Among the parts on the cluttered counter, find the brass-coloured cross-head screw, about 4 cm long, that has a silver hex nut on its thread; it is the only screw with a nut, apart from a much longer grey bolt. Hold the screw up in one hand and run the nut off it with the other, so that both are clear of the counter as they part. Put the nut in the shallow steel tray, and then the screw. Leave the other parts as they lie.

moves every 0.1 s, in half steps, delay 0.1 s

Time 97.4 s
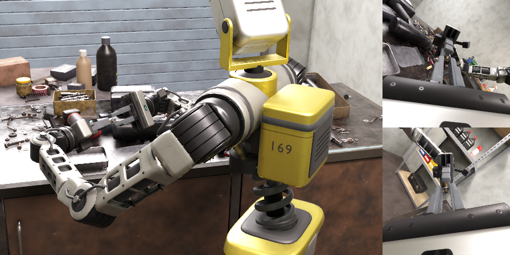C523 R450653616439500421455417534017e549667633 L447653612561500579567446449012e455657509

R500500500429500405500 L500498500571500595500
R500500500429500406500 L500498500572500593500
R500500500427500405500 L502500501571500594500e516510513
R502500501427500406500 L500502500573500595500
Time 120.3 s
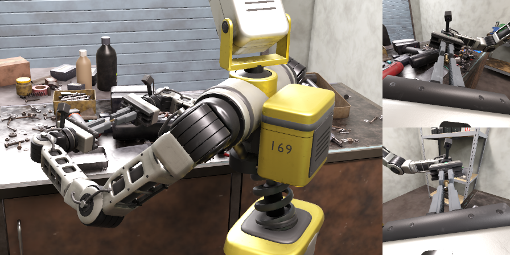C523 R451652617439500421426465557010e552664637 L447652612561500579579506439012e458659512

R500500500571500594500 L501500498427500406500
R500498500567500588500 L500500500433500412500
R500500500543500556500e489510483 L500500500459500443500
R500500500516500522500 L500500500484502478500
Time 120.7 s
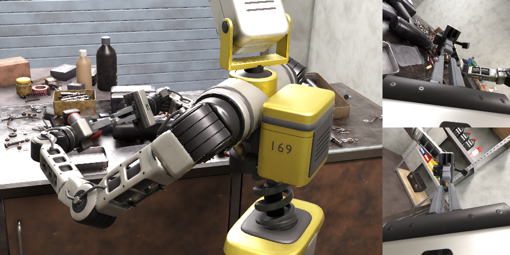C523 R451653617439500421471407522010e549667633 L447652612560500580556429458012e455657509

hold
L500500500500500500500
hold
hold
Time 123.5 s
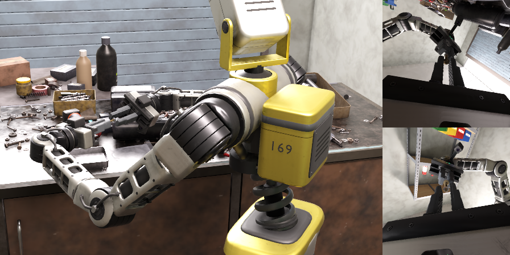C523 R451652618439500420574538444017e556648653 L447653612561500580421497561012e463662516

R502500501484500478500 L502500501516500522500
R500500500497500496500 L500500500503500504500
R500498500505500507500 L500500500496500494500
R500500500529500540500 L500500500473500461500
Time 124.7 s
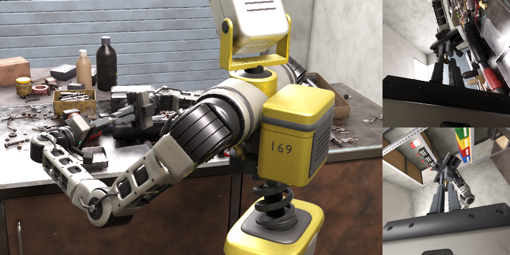C523 R451652618439500421507600494009e556655647 L447653612561500579462587530012e462662516

R501500498570500592500 L500500500430500408500
R500500500570500592500 L500500500428500407500
R500500500569500594500 L499500502428500407500e496496495
R500500500569500594500 L500500500430500408500
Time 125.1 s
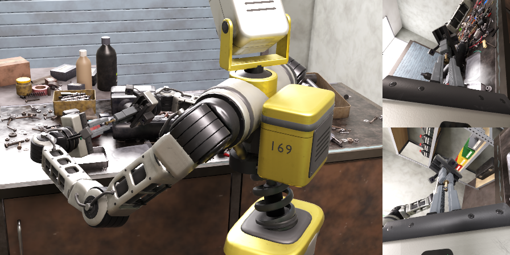C523 R451652618439500421445572542009e554659643 L447653612561500579527594479012e460661513

R500500500572500593500 L500500500430500408500
R498500499572500593500 L498498499428500407500
R500500500570500592500 L500500500428500407500
R500500500570500592500 L500500500428500407500e494496495
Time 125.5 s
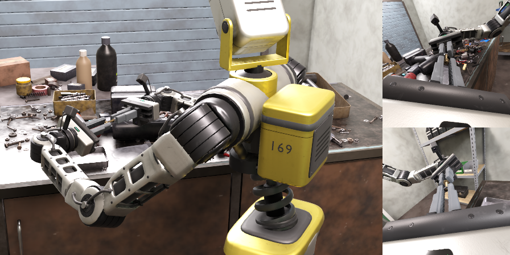C523 R451652618439500421421494561009e552663638 L447652612561500579574536443012e458659512

R500500500572500593500 L500500500430500408500
R500500500572500593500 L500500500431500406500
R500500500570500592500 L500500500429500406500
R500500500569500594500 L500500500428500407500
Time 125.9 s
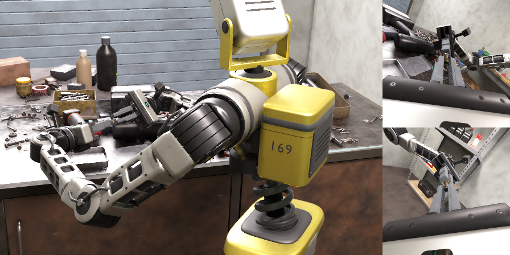C523 R452653618439500421451421537009e550667634 L447653612561500580570453447012e456658510

R498500499565500587500 L500500500434500414500
R498500499542500555500 L500500500458500445500
hold
R500500500503500504500
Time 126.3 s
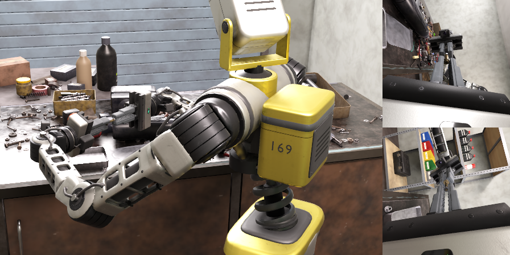C523 R451653618439500421505400497009e548668631 L447652612561500580528406479012e454656508

L502500501500500500500
hold
R500500500500500500510
R500500500500500500508
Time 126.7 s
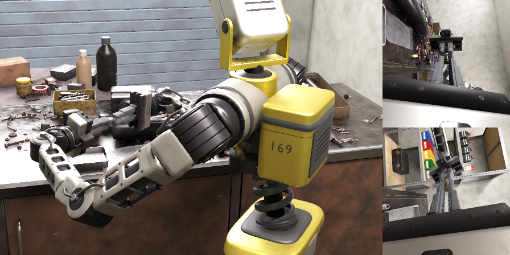C523 R452653618439500421506400495012e548668631 L447652612560500580527406480012e454656508

R500500500495500493500 L500500500505500507500
R500500500471500460500e502498501 L500500500530500538500
R500500500443500426500 L501500498555500573500
R500500500432500409500 L500500500568500591500e516512513
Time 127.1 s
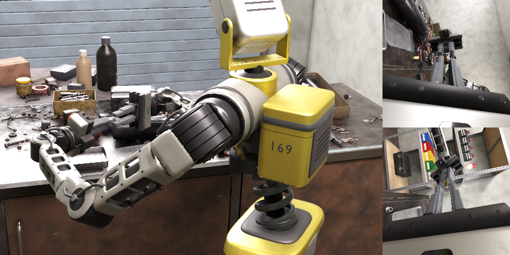C523 R452653618439500421495400504017e548668631 L447652612561500580537412472012e454657509

R500500500429500406500 L500500500571500594500
R500498500427500405500 L500500500572500593500
R500498500427500406500 L498500499572500593500
R500500500428500407500 L500500500571500594500
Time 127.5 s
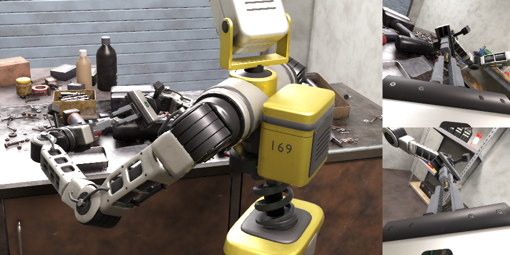C523 R451652618439500420432449552017e551665636 L447652612561500580579487440012e457659511

R500500500429500405500 L500500500571500595500
R500500500427500405500 L500500500573500595500
R500500500427500405500 L500500500573500595500e513508514
R500500500429500406500 L500500500571500594500
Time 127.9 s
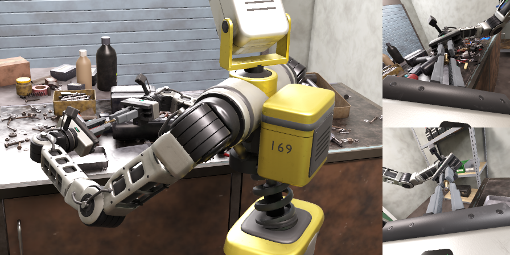C523 R451652618439500421425533557017e553661641 L447652612561500579558568455012e459660513

R500500500429500406500 L500500500572500593500
R500500500429500405500 L499500502572500593500
R499500502429500406500 L500500500571500594500
R502500501427500406500 L500500500573500595500
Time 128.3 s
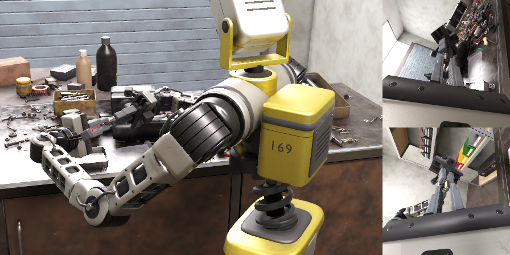C523 R451652618439500420472593522017e555656646 L447653612561500579497600502012e461661515

R500500500427500405500 L500500500573500595500
R500500500429500406500 L502500501572500593500e512506511
R500500500429500405500 L500500500572500593500
R500500500429500406500 L500500500571500594500
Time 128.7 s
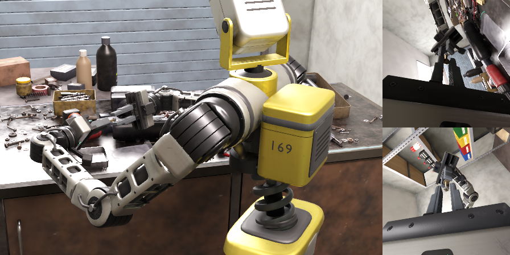C523 R451652618439500421539587470017e556651650 L447652612561500579437561548012e463662516

R500500500429500405500 L500500500571500595500
R500500500429500406500 L500500500573500595500
R502500501427500406500 L500500500573500594500
R500500500427500406500 L500500500572500593500e508502511
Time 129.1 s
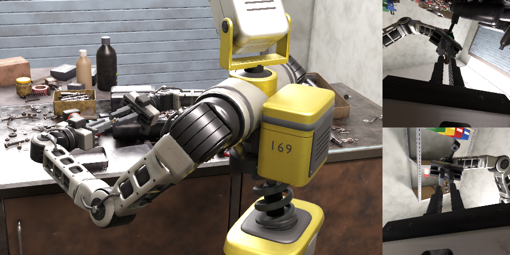C523 R451652618439500421576529442017e556647653 L447653612560500580421489560012e463662517

R500502500433500412483 L500500500565500587500
R499500502458500445500 L500500500542500558500
R500500500486500479500
hold
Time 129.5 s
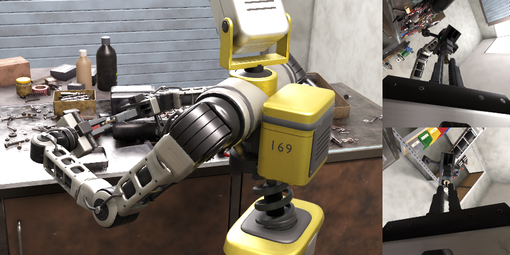C523 R451653618439500421572457445009e556642655 L447652612560500580447426540012e465662518

R500498500505500507500 L502500501495500493500
R500498500529500540500 L502500501470500462500
R501500498555500573500 L500500500443500426500
R500500500568500591500 L500500500432502409500
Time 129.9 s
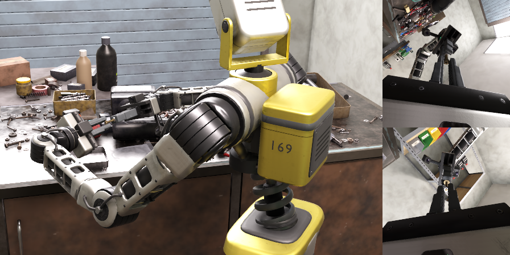C523 R452652618439500421575469442009e556643655 L447652612560500580440435546012e464662518

R500500500571500594500 L500500500428500407500e496500498
R500500500573500594500 L500500500427500406500
R501500498573500594500 L500500500427500405500
R498500499571500595500e497532476 L500500500429500405500
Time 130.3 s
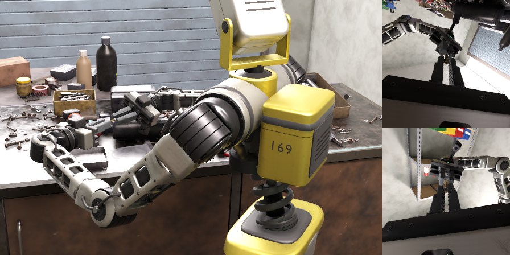C523 R452653618439500421568551448009e557648652 L447652612561500580421514560012e463662517

R498500499571500594500 L500500500428500407500
R500500500572500593500 L500500500428500407500
R501500498572500593500 L500500500427500405500e495498497
R500500500571500594500 L500500500427500405500
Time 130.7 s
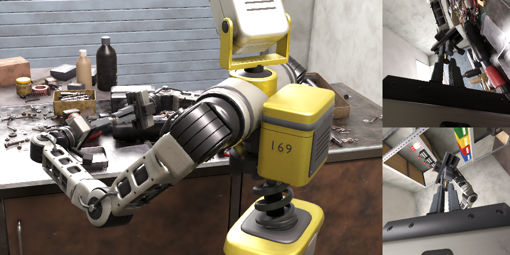C523 R452652618439500421513599490009e556654647 L447652612561500579458585533012e462661515

R500500500573500595500 L499500502427500406500
R500500500573500595500 L499500502428500407500
R501500498571500594500 L500500500428500407500
R499500497571500595500 L500500500427500406500e494498495
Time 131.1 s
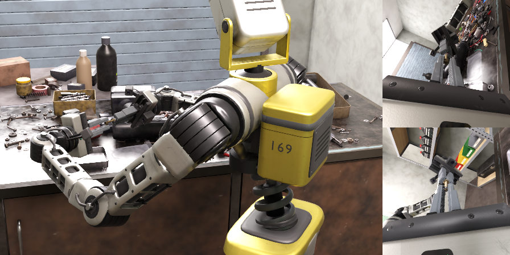C523 R452652618439500421448575540009e554659643 L447652612561500579525595482012e460661514

R498500499571500594500 L500500500427500405500
R500500500572500593500 L500500500427500405500
R500500500572502593500 L500500500428500407500
R500500500573502595500 L500500500428500407500
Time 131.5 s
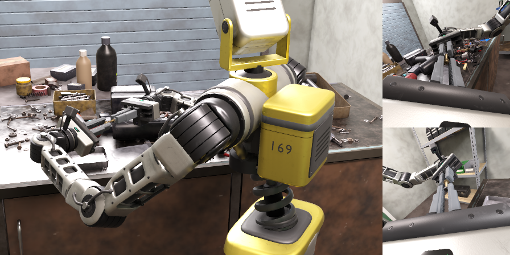C523 R452652618439500420420499561009e552664638 L447652612561500579574537444012e458660512

R500500500573500595500 L500500500427500405500e492494494
R498500499571500594500 L500500500427500405500
R500500500571500594500 L500500500429500406500
R500500500571500595500 L502500501429500405500
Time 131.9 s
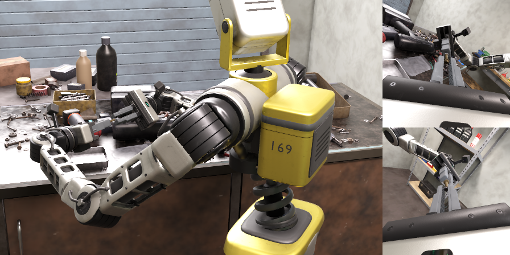C523 R452652618439500421450422538009e550667634 L447652612561500579570453447012e456658510

R500500500567500588500 L502500501433500412500
R498500499543500556500 L500500500457500444500
L500500500484500478500
hold
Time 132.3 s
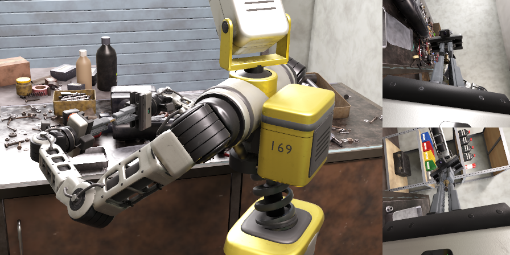C523 R452653618439500421504400497009e548669630 L447653612560500580528406480012e454656508

hold
R500500500499500502510
R500500500499500502508
hold
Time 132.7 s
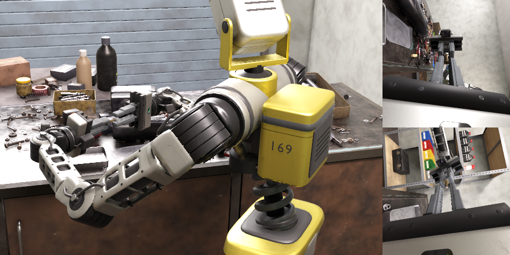C523 R452653618439500421506400496019e548669630 L447652612560500580526405480012e454656508

hold
R500498500495500493500 L500500500505500507500
R500498500473500461500 L500500500530500538500e510508507
R500500500447500428500 L500500500555500573500
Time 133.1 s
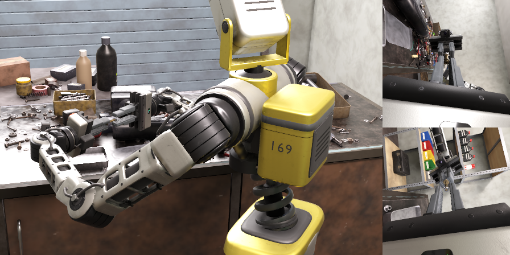C523 R452652618439500421494400505017e549668631 L447652612561500580536411472012e454657509

R500502500433500412500 L500500500567500588500
R500500500428500407500e507492513 L500500500570500592500
R500500500428500407500 L500500500570500592500
R500500500430500408500 L500500500569500594500
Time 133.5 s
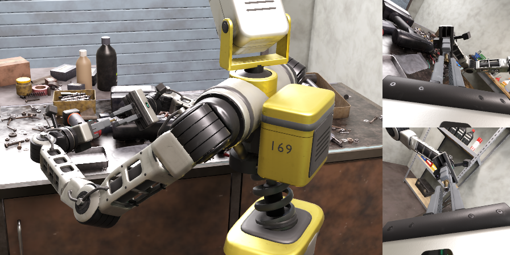C523 R452652618439500421443431544017e550667634 L447653612561500579574464443012e456658510

R500500500430500408500 L500500500571500594500e514510512
R500500500430500408500 L500500500572500593500
R500500500428500407500 L500500500570500592500
R500500500428500407500 L500500500570500592500
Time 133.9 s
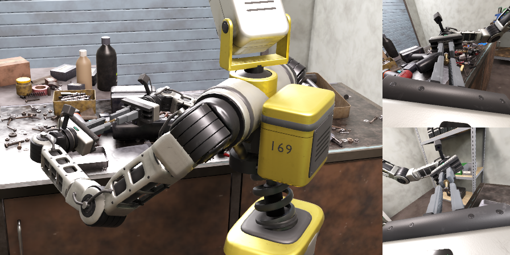C523 R452652618439500421421508561017e552664638 L447652612561500579570547446012e459660513

R502500501430500408500 L500500500572500593500
R502500501430500408500 L500500500572500593500
R500498500430500408500 L500500500572500593500
R500500500430500408500 L500500500570500592500e512506511
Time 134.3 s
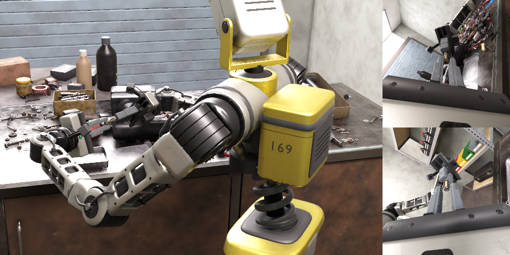C523 R452652618439500421453581536017e554660642 L447652612561500579517598487012e460661514

R499500502430500408500 L500500500570500592500
R499500502430500408500 L502500501572500593500
R500500500430500408500 L500500500572500593500
R500500500428500407500 L500500500572498593500
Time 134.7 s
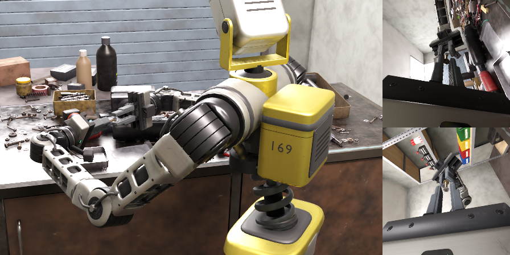C523 R452652618439500421525595480017e556654648 L447652612561500579446573542012e462662516

R500500500428500407500 L500500500572498593500
R500500500430498408500 L500500500569500594500
R500500500430498408500 L500500500569500594500e508500511
R500500500436500414483 L500498500565500587500
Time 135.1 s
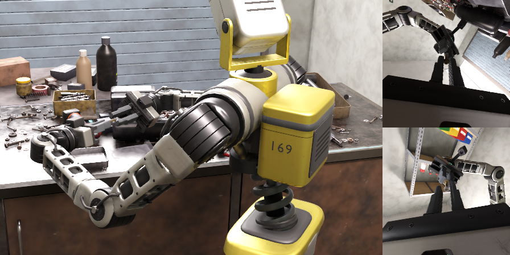C523 R451652618439499421570547446017e556649651 L447653612561501580421507560012e463662516

R502500501458500445500 L502500501542500555500
L500500500516500522500
R500500500497500496500
R500500500506500505500 L498500499496500494500
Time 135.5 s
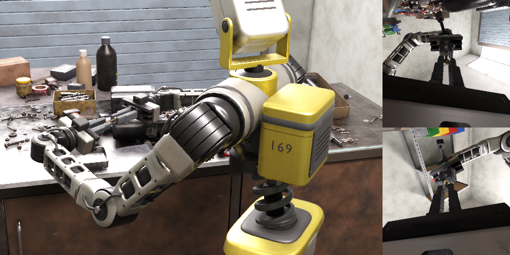C523 R452653618439500421579507439010e557646653 L447652612560500580425466557012e464662518

R500500500530500538500 L498500499471500460500
R500500500555500573500 L500500500445500427500
R500500500568500591500 L500500500433500412500
R500500500570500592500 L500500500430500408500e495500497
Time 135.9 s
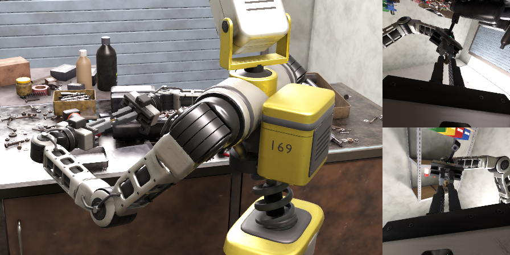C523 R452653618439500421569550447010e556648652 L447652612561500580421510560012e464662517

R500500500570500592500 L498500499428500407500
R500500500570500592500 L500500500428500407500
R501500498572500593500 L500500500428500407500
R501500498572500593500 L498502499428500407500
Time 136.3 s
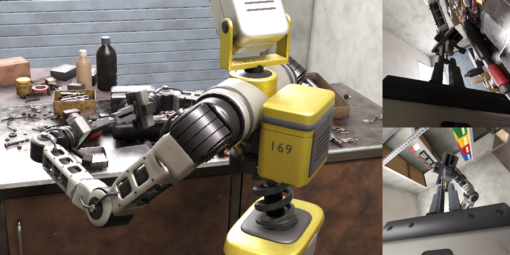C523 R452652618439500421507600495010e556655647 L447652612561500579462587530012e462661515

R500500500570500592500 L497500501430498408500e497498496
R500500500569500594500 L499500502430498408500
R502500501569500594500 L500500500428500407500
R501500498570500592500 L500500500428500407500
